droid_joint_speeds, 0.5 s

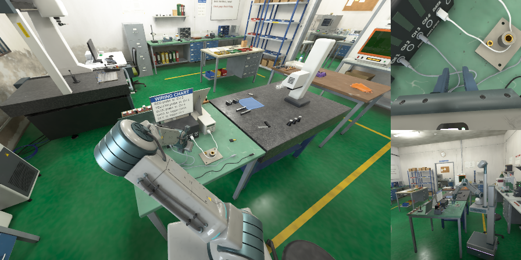R joints -63 47 -56 120 55 21 3, 549 96 96, 36 -22 -91, -50 -87 1, 27. Torso joints 580. Base. Head -10 42. Camera 6 136 748, 73 -13 -67, -17 -98 0

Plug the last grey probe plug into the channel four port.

[0.39, 0.02, -0.05, 0.12, 0.09, -0.04, 0.04, 0.75, 0.000, 0.000, 0.000, 0.000, 0.00, 0.00]
